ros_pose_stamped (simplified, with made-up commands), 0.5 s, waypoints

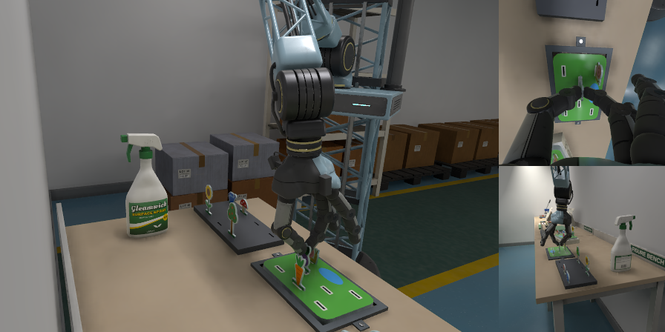R 755 188 74, -10 7 -99, -83 55 12, 0, tips 0 -10 175, 30 95 176, 0 9 177, -30 95 176. Camera 1365 375 396, -86 -44 -27, -47 88 5
pose: {position: {x: 0.7550, y: 0.1882, z: 0.0743}, orientation: {x: 0.473, y: -0.879, z: -0.054, w: 0.031}}
gripper: {position: 0.0000}
thumb: {thumb_x: 0.0000, thumb_y: -0.0104, thumb_z: 0.1745}
index: {index_x: 0.0303, index_y: 0.0954, index_z: 0.1758}
middle: {middle_x: 0.0000, middle_y: 0.0092, middle_z: 0.1767}
ring: {ring_x: -0.0303, ring_y: 0.0954, ring_z: 0.1758}

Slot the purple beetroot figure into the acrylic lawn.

pose: {position: {x: 0.7545, y: 0.1884, z: 0.0620}, orientation: {x: 0.477, y: -0.877, z: -0.054, w: 0.028}}
thumb: {thumb_x: 0.0000, thumb_y: 0.0115, thumb_z: 0.1620}
index: {index_x: 0.0303, index_y: 0.0951, index_z: 0.1760}
middle: {middle_x: 0.0000, middle_y: -0.0260, middle_z: 0.1550}
ring: {ring_x: -0.0303, ring_y: 0.0951, ring_z: 0.1760}
